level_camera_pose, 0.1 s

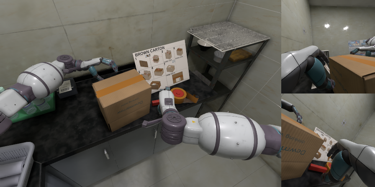R 114 543 458, 5 84 53, 11 -54 84, 70, tips 22 12 153, 29 103 155, 6 103 154. L -181 504 637, 71 66 -23, -68 59 -43, 71, tips 21 -13 153, 30 -104 155, 6 -104 155. Base. Head 6 46. Camera 702, 0 72 70, 100 0 0
R529636365505584553511446584070t500500500i500500500m500500500 L455626409571566477432559457071t500500500i500500500m500500500 B500500500 E500500

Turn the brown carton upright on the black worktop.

R523636360508577563521437574070 L456636410574564477435558451071
